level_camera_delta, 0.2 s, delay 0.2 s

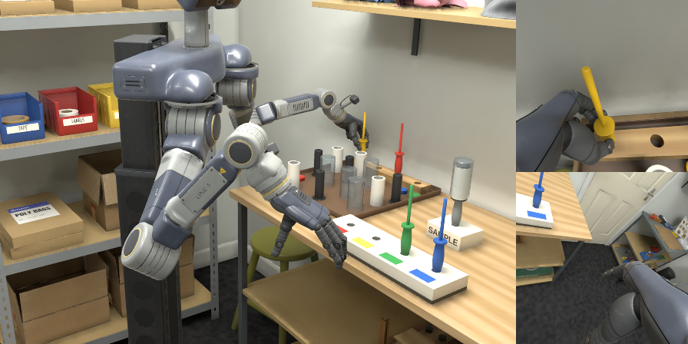R 95 514 978, 0 100 0, 98 0 -19, 96, tips 15 -12 123, 21 106 124, 4 106 125, -13 107 122, -28 104 102. L 383 641 2061, 33 91 -26, -62 0 -78, 18, tips 16 -29 124, 24 -62 126, 6 -62 125, -10 -40 66, -21 -39 59. Base. Camera 731, 0 34 94, 100 -1 0

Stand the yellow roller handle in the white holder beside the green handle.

R500500500500500500500 L500491500500500500483t502473490i498512495m499513494r500500495l501500496 B500500500
